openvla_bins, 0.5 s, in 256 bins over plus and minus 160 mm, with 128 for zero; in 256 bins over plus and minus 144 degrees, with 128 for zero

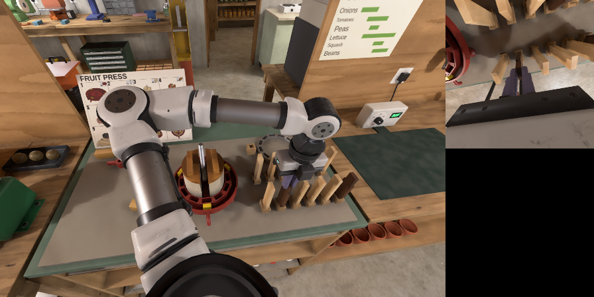R 186 97 524, 0 69 72, 99 -10 9, 11. Base. Camera 1469, 0 -70 -72

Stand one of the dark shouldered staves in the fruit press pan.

127 95 98 128 128 128 0 128 128 128
